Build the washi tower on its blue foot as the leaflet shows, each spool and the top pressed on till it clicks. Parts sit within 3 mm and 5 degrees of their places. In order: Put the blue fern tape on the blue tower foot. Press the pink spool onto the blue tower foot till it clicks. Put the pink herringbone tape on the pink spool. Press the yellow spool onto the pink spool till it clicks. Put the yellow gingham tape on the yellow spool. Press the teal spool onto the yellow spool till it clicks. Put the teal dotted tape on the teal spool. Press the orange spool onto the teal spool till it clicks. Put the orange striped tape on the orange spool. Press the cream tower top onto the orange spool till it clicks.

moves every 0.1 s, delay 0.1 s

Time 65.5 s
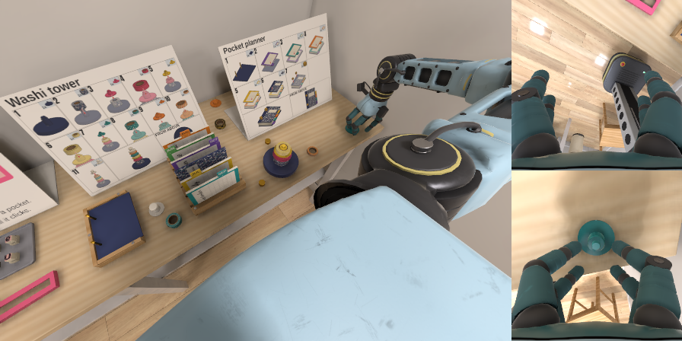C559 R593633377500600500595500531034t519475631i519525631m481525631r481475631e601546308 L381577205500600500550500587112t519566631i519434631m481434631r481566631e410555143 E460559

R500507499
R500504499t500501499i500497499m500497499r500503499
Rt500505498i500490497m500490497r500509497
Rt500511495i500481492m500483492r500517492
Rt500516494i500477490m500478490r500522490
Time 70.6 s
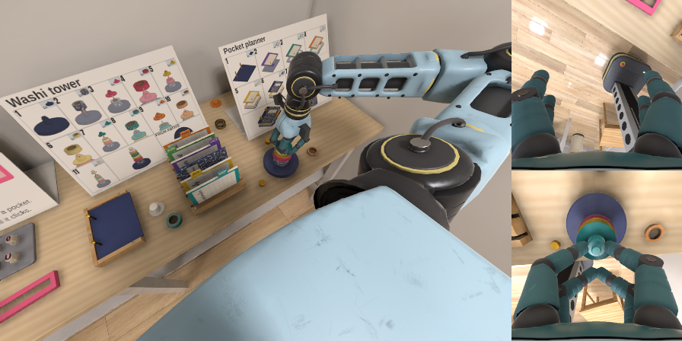C559 R522613339500600501588500547015t519484630i519515630m481505626r481494627e595547317 L381578206500600500550500587112t519566631i519434631m481434631r481566631e410555144 E460559

R501512500
hold
R501506501
R501501501
R501498501
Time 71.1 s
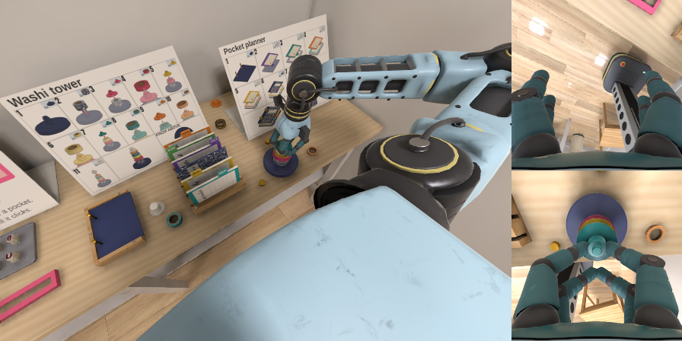C559 R522613339499600502588500547015t519485629i519516630m481505626r481494627e595547318 L381578206500600500550500587112t519566631i519434631m481434631r481566631e411556144 E460559

R501497501
R501497500
hold
hold
hold
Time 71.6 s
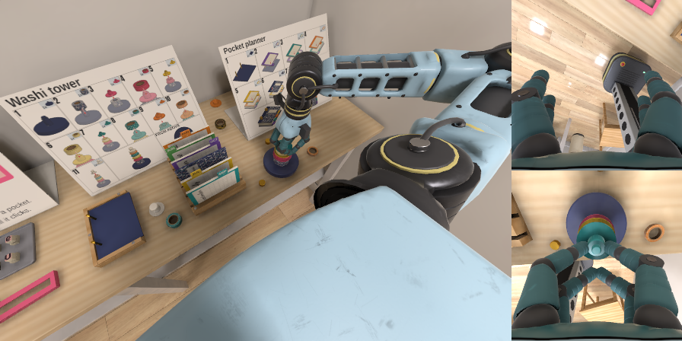C559 R522613338500600500588500547015t518484630i519515630m481505627r481494627e595547317 L381577206500600500550500587112t519566631i519434631m481434631r481566631e410555143 E460559

Rt500508497i500488495m500494497r500506497
R500499500t500501500i500500499m500499500r500499500
Rt500498500i500502500m500502500r500498500
Rt500496500i500504500m500504500r500496500
Rt500492500i500507500m500512502r500489502
R501499500t500491501i500508501m500514503r500487503
R501496499t500495501i500506501m500514503r500487503
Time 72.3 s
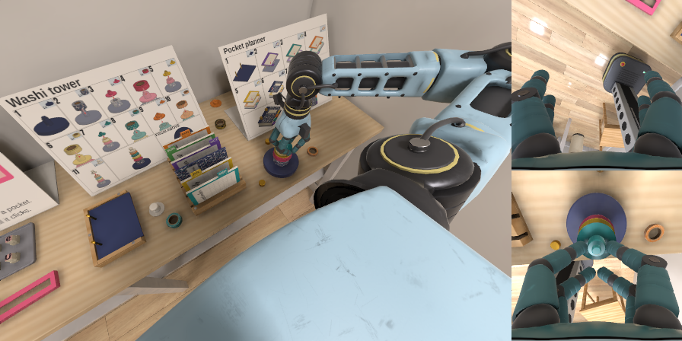C559 R522612338500600500588500547027t518478630i519521630m481512628r481487628e595547317 L381578206500600500550500587112t519566631i519434631m481434631r481566631e410555143 E460559

R501490499t500496500i500505500m500512502r500489502
R498479498t500498500i500503500r500492501
R493469496500498500500m500505501
R480463488499492499500m500503501r500497501
R467463481499486499500
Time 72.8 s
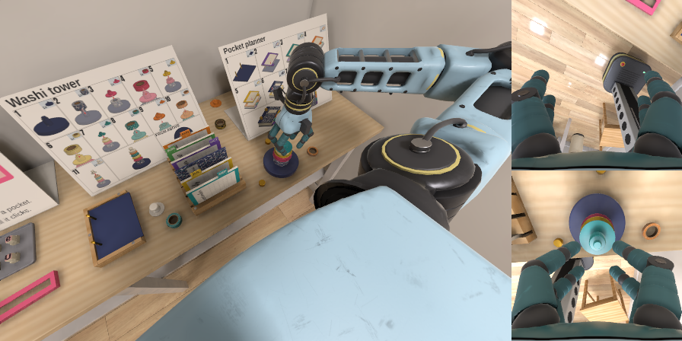C559 R521606338500600500588500548038t518473631i519527631m481526630r481474630e594547318 L381578206500600500550500587112t519566631i519434631m481434631r481566631e410555143 E460559

R455470474499480499500
R447479470500477500500e450514545
R443488467500475500500e441512545
R442492466500475501500
R442495466500475500500
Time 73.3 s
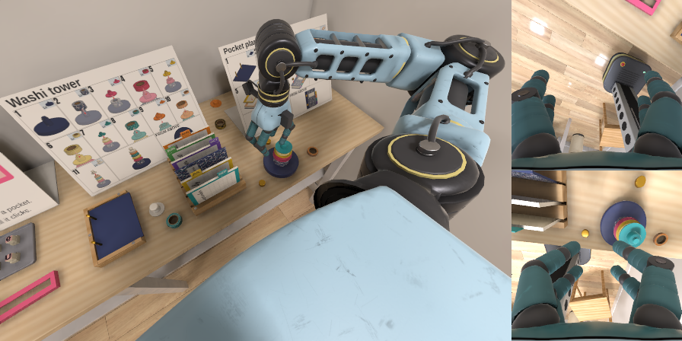C559 R503596328501600500572499570038t518473631i519527631m481527631r481473631e575552334 L381578205500600500550500587112t519566631i519434631m481434631r481566631e411556143 E460559

R443496466500475501500
R443496466499474501500
R443496466499474501500
R442496466499475501500
R442497465500475501500
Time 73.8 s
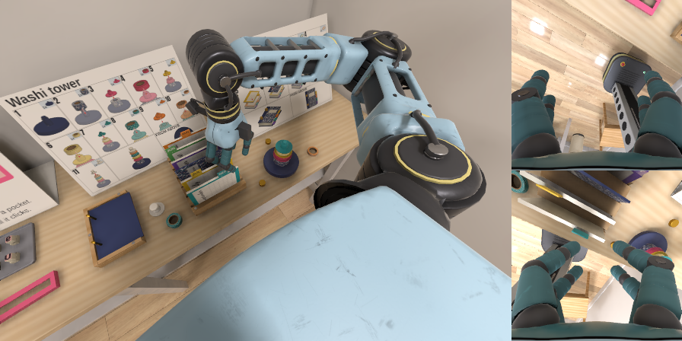C559 R480594315501600500544500590038t518473631i519527631m481527631r481473631e546555343 L381578205500600500550500587112t519566631i519434631m481434631r481566631e411555143 E460559

R442497465500475501500e429491497
R442497466500475501500e433484492
R443499466500474501500
R444504467500475502500
R447516469499476502500
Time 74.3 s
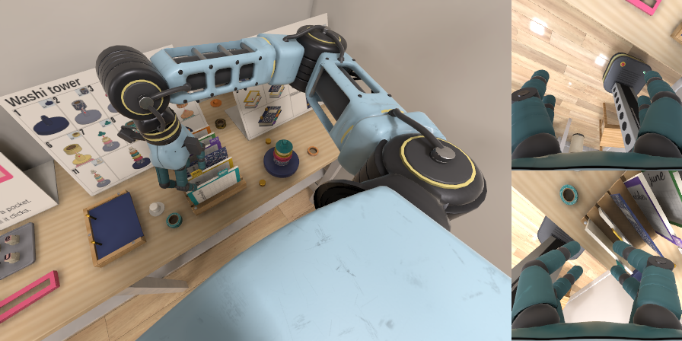C559 R457593302502600500511500599038t518473631i519527631m481527631r481473631e519551340 L381577205500600500550500587112t519566631i519434631m481434631r481566631e411555143 E460559

R452530473499479502500
R464544479499484502500
R476553486500490502500
R488557492
R495557496
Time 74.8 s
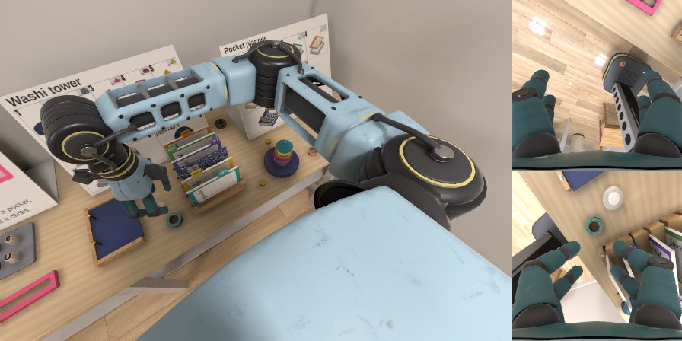C559 R442607293502600500488500599038t518473631i519527631m481527631r481473631e506557333 L381577205500600500550500587112t519566631i519434631m481434631r481566631e411555143 E460559

R499554499500499501500
R501549500
R502541500
R502531501
R502520501
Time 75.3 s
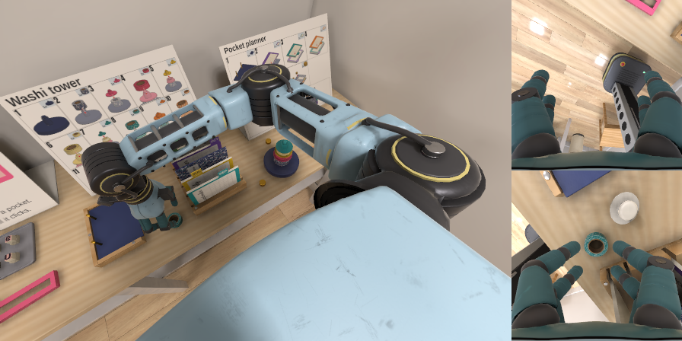C559 R440626292501600500487500599038t518473631i519527631m481527631r481473631e505565331 L381577205500600500550500587112t519566631i519434631m481434631r481566631e411555143 E460559

hold
hold
hold
hold
hold
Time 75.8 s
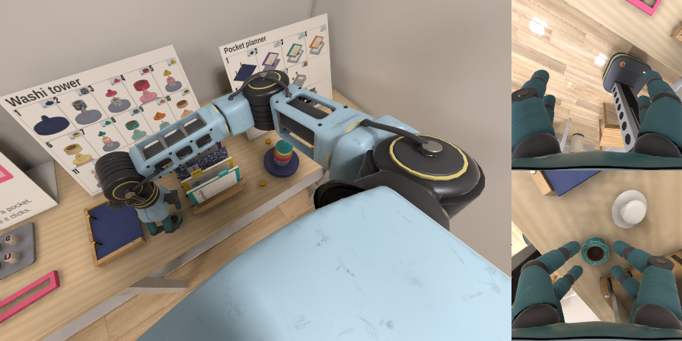C559 R441630292501600500487500599038t518473631i519527631m481527631r481473631e506566331 L381577205500600500550500587112t519566631i519434631m481434631r481566631e411555143 E460559

hold
hold
R502499500
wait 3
R502506499500500501500
R502511498
R502514498
R502512499t500505500i500495500m500494500r500506500
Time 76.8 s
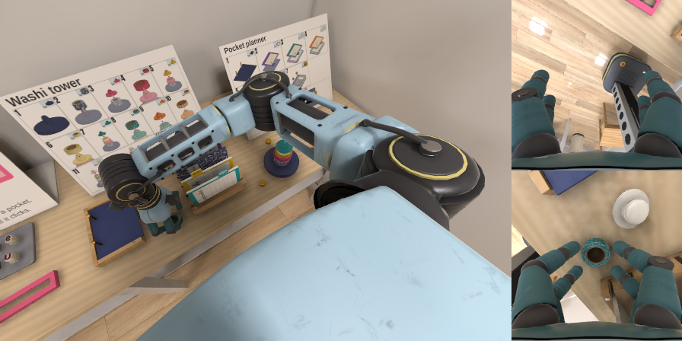C559 R441633292500600500487500599038t518473631i519527631m481527631r481473631e506567331 L381577205500600500550500587112t519566631i519434631m481434631r481566631e411555143 E460559

R502510499t500511500i500488500m500488500r500512500
R502507500t500511500m500488500r500512500
R501505500t500502500i500497499m500496499r500504499
R501502500t500504498i500492497m500492497r500508497
Rt500508497i500487495m500486494r500514494
